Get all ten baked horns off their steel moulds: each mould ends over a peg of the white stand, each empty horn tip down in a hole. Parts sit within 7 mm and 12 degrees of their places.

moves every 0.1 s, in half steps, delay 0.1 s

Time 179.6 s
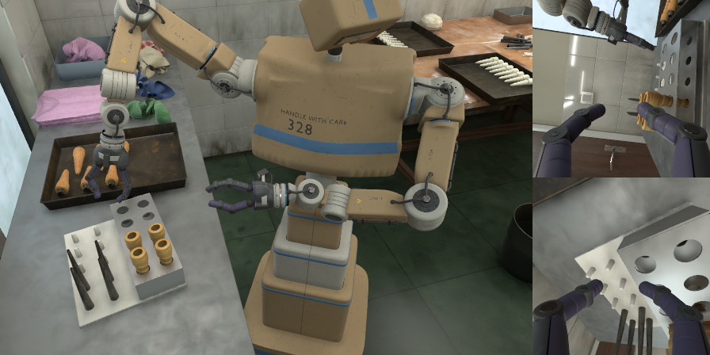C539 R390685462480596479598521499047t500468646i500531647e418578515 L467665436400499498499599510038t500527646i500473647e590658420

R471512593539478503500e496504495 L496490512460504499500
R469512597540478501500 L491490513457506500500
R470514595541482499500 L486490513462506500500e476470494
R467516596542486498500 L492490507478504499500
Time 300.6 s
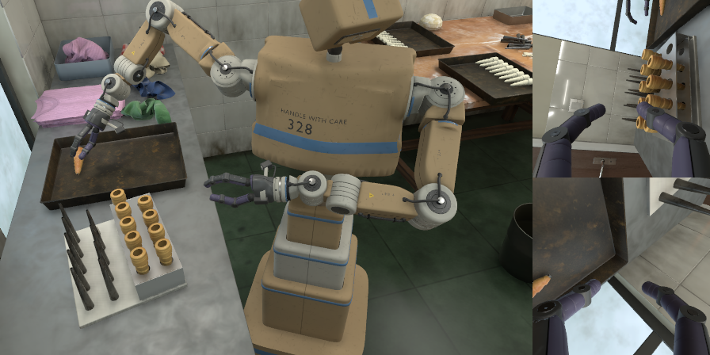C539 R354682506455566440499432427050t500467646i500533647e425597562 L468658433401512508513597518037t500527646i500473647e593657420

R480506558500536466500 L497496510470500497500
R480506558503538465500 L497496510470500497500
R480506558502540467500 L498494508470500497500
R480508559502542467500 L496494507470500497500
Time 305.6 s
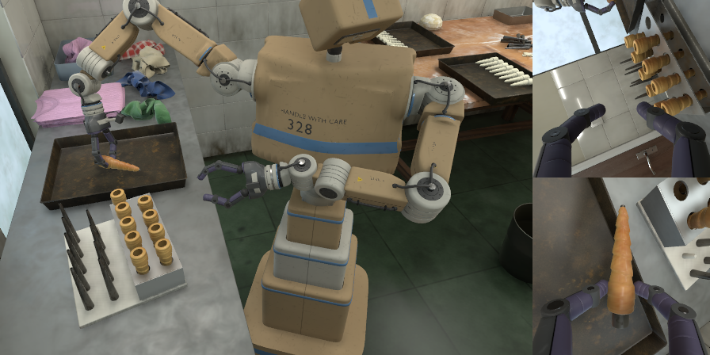C539 R383685496519593469494469405026t500479645i500521646e417584537 L463657436402519500518594472037t500527646i500473647e587649418

R575472436484444500500
R575472436484442500500
R577470437482442499500
R577468437482442499500e503486465
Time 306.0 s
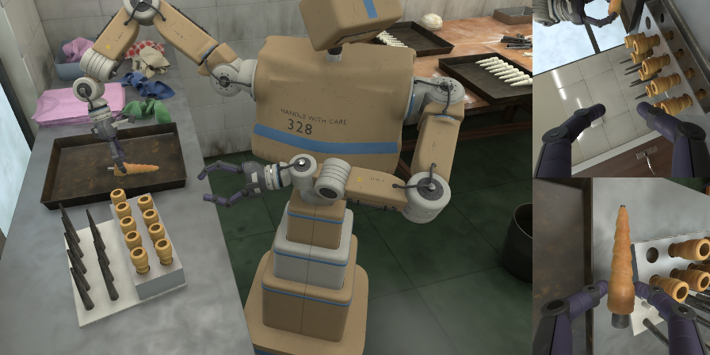C539 R399679481532589469534458416025t500479645i500521646e418580532 L463657436402519500518594472037t500527646i500473647e587649418

R575470440482444499500e502488462
R577470441481444497500e499492463
R576468443481446497500e497494462
R575468445481446497500e497496460
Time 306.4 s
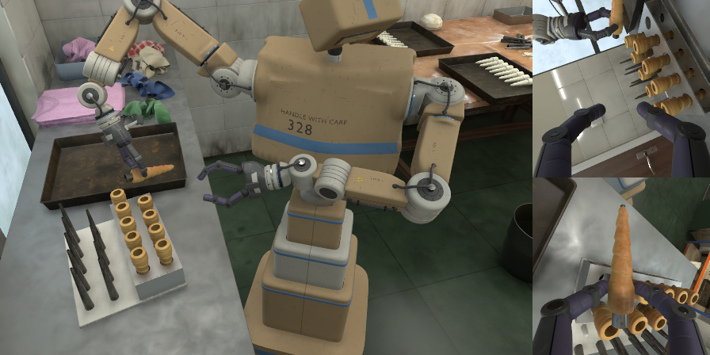C539 R416673468545585474564449443025t500479645i500521646e419577524 L463657436402519500518594472037t500527646i500473647e587649418

R575468445480444496500e497498455
R577468446480446494500e499500452
R576468448480448494500
R578468449483450493500
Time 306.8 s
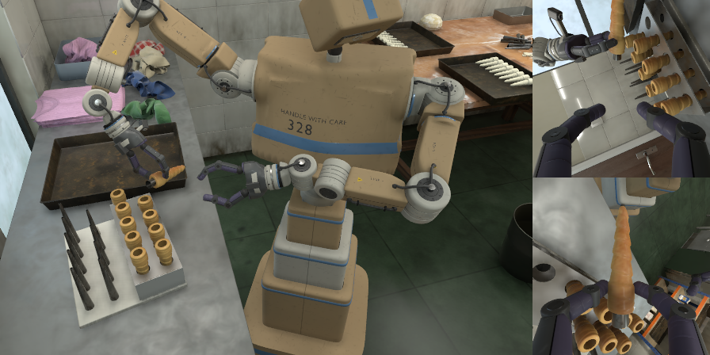C539 R433667456557581484578441481025t500479645i500521646e420576514 L463657436402519500518594472037t500527646i500473647e587649418

R579468449485452494500e495510450
R579470454488456493500e492514451
R569474460489464494500e496514452
R542484477493478496500
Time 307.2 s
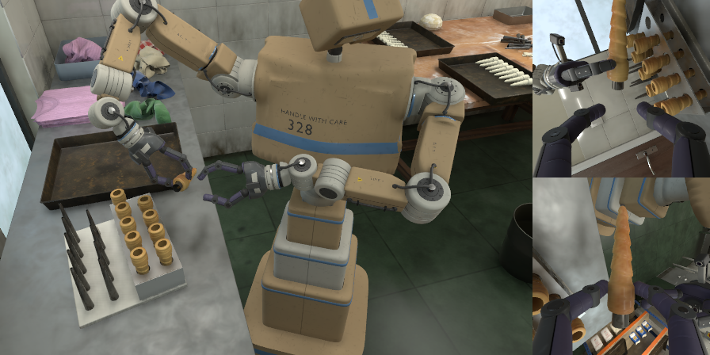C539 R449661446563577498577437513025t500479645i500521646e420577503 L463657436402519500518594472037t500527646i500473647e587649418

R516492495
hold
hold
hold
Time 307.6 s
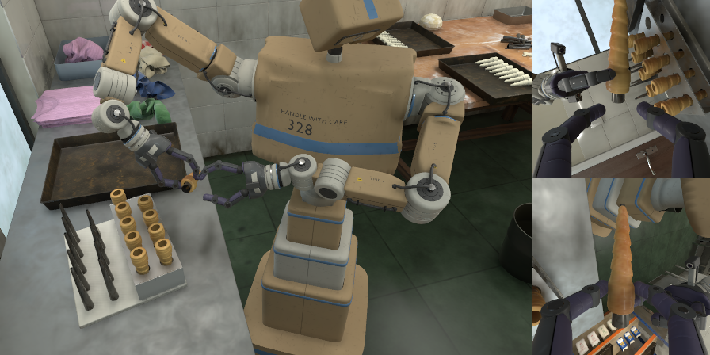C539 R451661445564577499576437516025t500479645i500521646e420577502 L463657436402519501518594471037t500527646i500473647e587649418

hold
hold
hold
L488496505493504501500
L473494508487506502500
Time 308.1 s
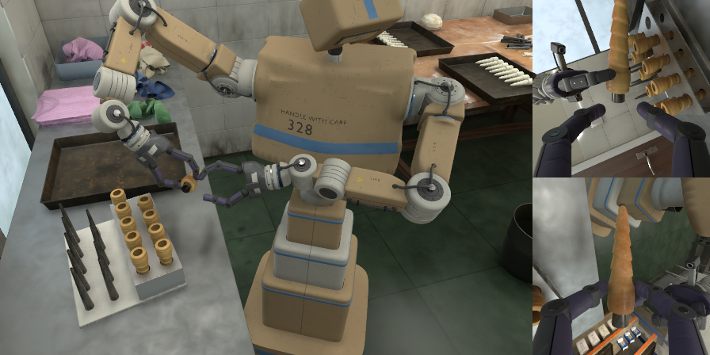C539 R451661445564577499576437516025t500479645i500521646e420577502 L463657436402519501518594471037t500527646i500473647e586648418

L468496505490504502500
L469500504
L471502503
L476502503
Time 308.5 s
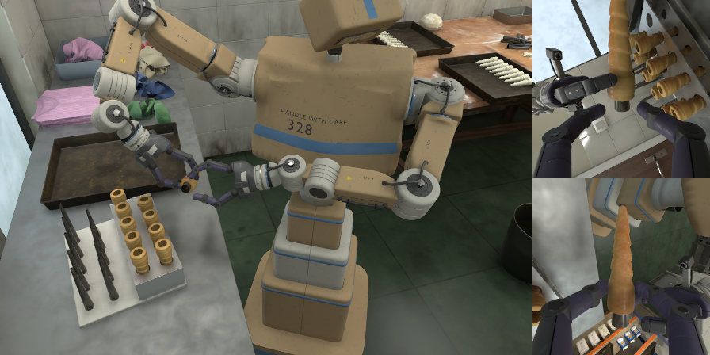C539 R451661445564577499576437516025t500479645i500521646e420577502 L456658437402519503517592465037t500527646i500473647e579648421

L487500502
Lt500494500i500506500
hold
Lt500494500
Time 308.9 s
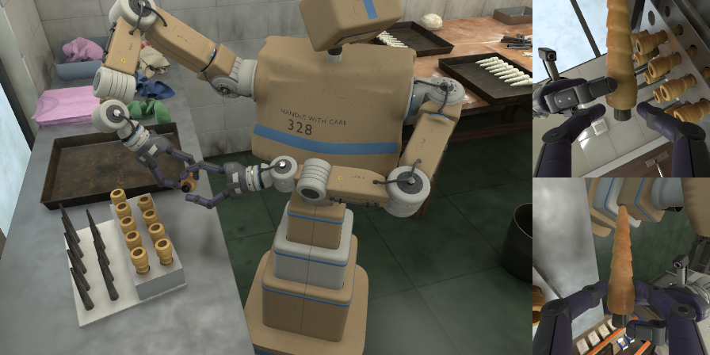C539 R451661445564577499576437516025t500479645i500521646e420577502 L453658437402519502517592465032t500524646i500476647e577648422

Lt500494500i500506500
Lt500494500i500506500
Lt500494500i500506500
Lt500494500i500506500
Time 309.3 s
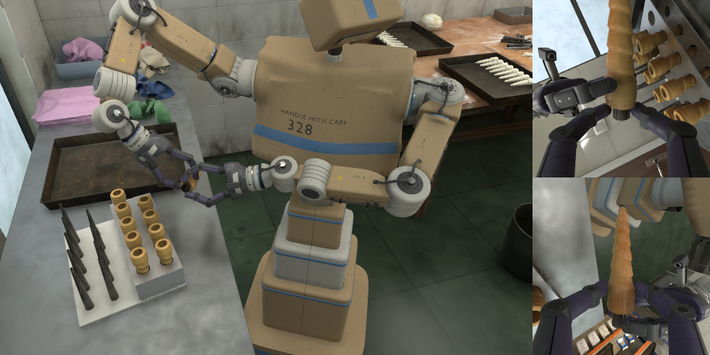C539 R451661445564577499576437516025t500479645i500521646e420577502 L453658437402519502517592465019t500517647i500482647e577648422

Lt500496498i500506498
Lt500491496i500514494
Lt500486493i500522489
R503498504 L504496500t500484493i500522490
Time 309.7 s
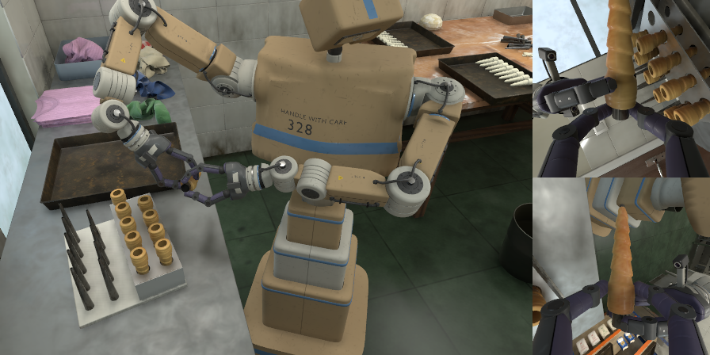C539 R451661445564577499576437516025t500479645i500521646e420577502 L453658437402519502517592465015t500516646i500484647e577648422

R503500511 L503492490t500483493i500522490
R504504522 L502488479
R505508537e491506520 L499482463
R506514548e487510534 L499478447t500484493
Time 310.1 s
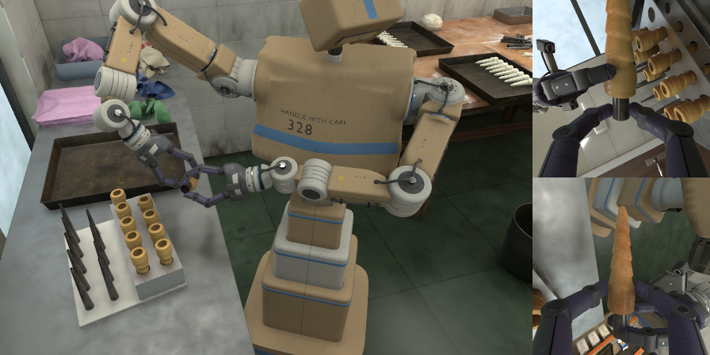C539 R451662448564577499576437516025t500479645i500521646e419578506 L453657433402519502517592465014t500515646i500485646e577646421

R506518557 L499474438
R503518563500502500500 L501472435
R481514549496510500500 L503482461
R458512532489518499500 L502490488
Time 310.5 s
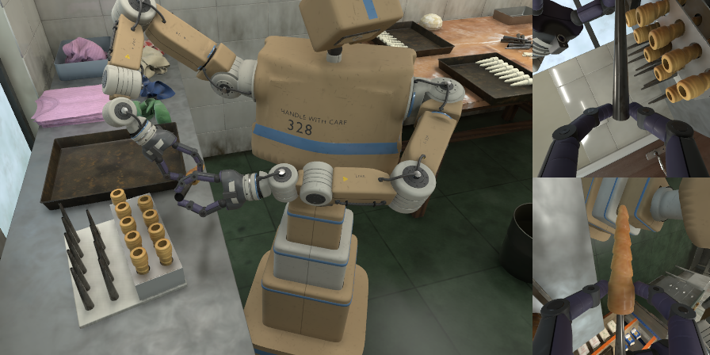C539 R451666460564576496576437515025t500479645i500521646e417579517 L452652420402519502517592465014t500515646i500485646e578641419

R452510522485520499500 L502496501500498500500
R455510517479518500500
R460508515477516501500
R466504513476516503500
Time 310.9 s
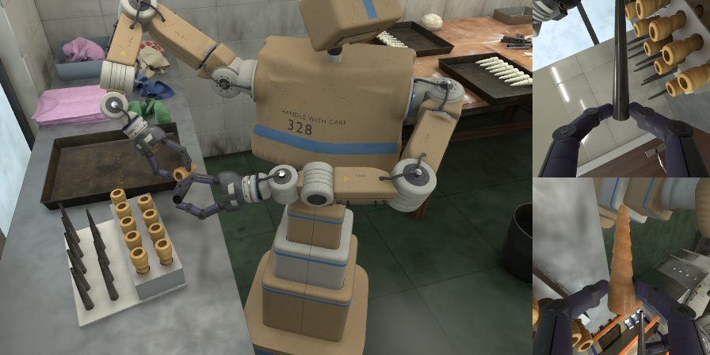C539 R440669464564574477577438513025t500479645i500521646e416583530 L452652419402519502517592465014t500515646i500485646e577641419

R467502512474516506500
R467502512472514510500
R467500512471514512500
R469498511470514513500
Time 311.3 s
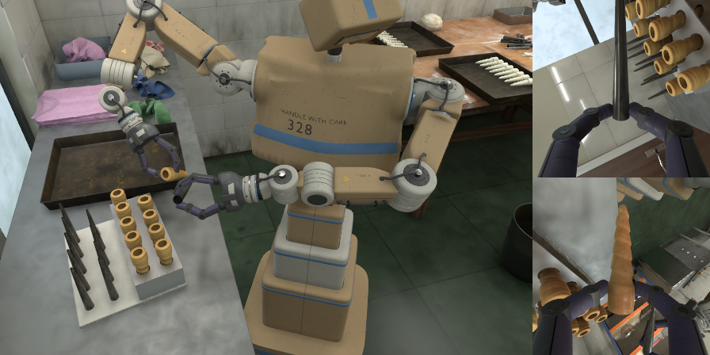C539 R432670465556569455582444516025t500479645i500521646e418586542 L452652419402519502517592465014t500515646i500485646e578641419

R468496508467514514500
R469494506466514516500
R471494507467516519500
R472492505465516522500
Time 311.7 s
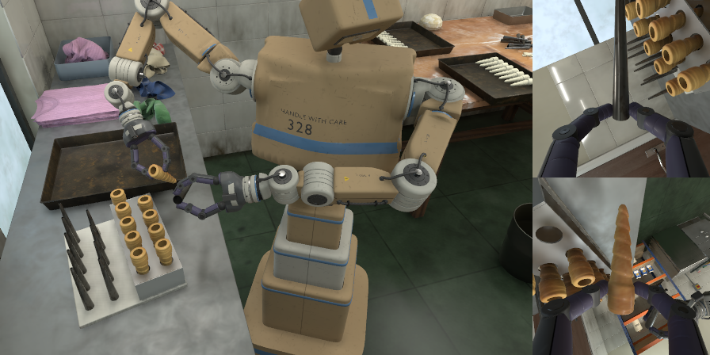C539 R424670466543561433589458519025t500479645i500521646e422588552 L452652419402519502517592465014t500515646i500485646e577641419

R473490504463516523500e510520532
R473490504464518524500e506520523
R474492502466518525500e500526521
R477494501466516525500
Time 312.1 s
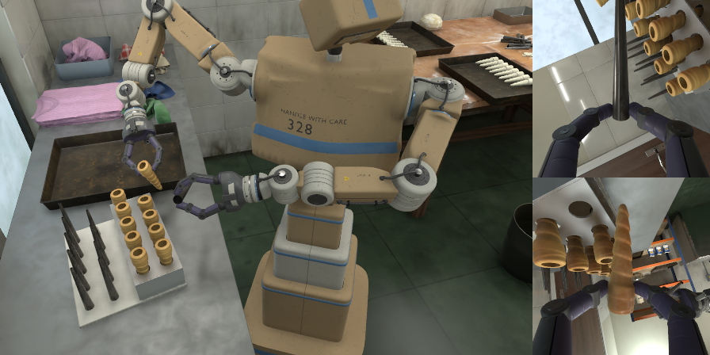C539 R417668466523546415597480515025t500479645i500521646e424592558 L452652419402519502517592465014t500515646i500485646e577641419

R477500501470516522500
R478508499476516519500
R487506500485510510500
R497500501495504504500
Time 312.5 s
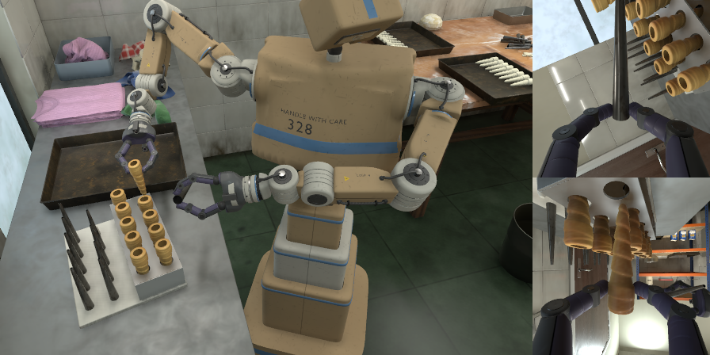C539 R411669466507530405600497507025t500479645i500521646e422601561 L452652419402519502517592465014t500515646i500485646e577641419

hold
hold
R504510502498500499500 L504498502512500502500
R504526502496500500500 L505500503526500503500
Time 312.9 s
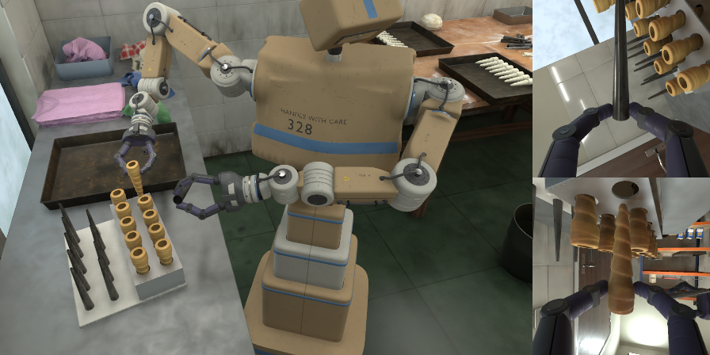C539 R410669466506529405600498506025t500479645i500521646e422602561 L452652419402519502517593466014t500515646i500485646e578642419

R502536501 L506502501530500503500e503514504
R502542501 L507502499530498503500
R504552502 L508502502532500504500
R504556502 L510500503532500504500
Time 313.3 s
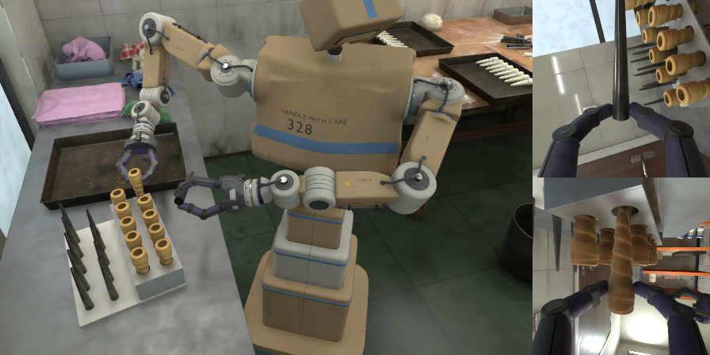C539 R410678466506527404600498506025t500479645i500521646e417610558 L453653419401516505515598489014t500515646i500485646e578646420

R502548501 L510502503530500503500
R502532501i500495499 L508502502529500502500
R504516502500500500500t500501500i500498500 L508502502530500503500
Rt500499500i500501500 L510502503530502503500
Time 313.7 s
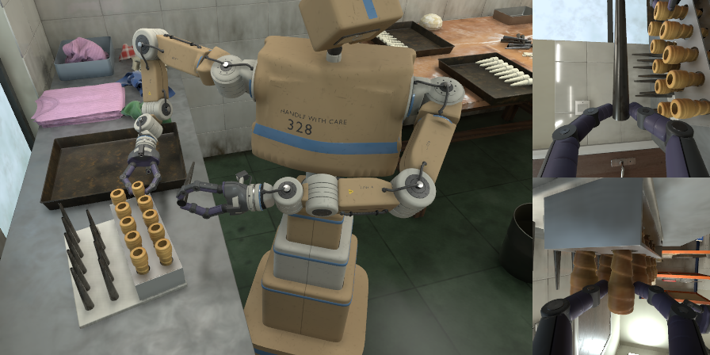C539 R410688466506527404600498506025t500479645i500521646e413617554 L454654419401513508514598512014t500515646i500485646e579650421

Rt500497500i500503500 L511502501530502503500
Rt500495500i500505500 L511502501531500501500
Rt500490500i500510500 L508502502530500500500
R504492502t500492500i500508500 L508504502530502500500
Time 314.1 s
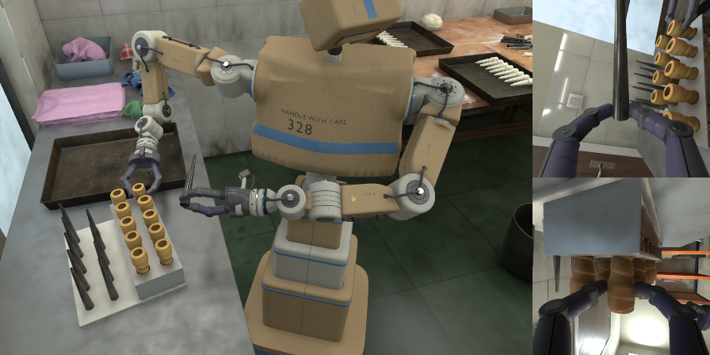C539 R411688466506527404600498506033t500475645i500525646e413617554 L455655419401509512513593534014t500515646i500485646e580654423

R503468504i500505500 L508502502530502500500e500508504
R504442505501498503500 L510502503531502501500e500508504
R507428495499494506500t500500501 L512502504531502501500t500483492i500521491
R509424482499488506500 L511504501530502500500
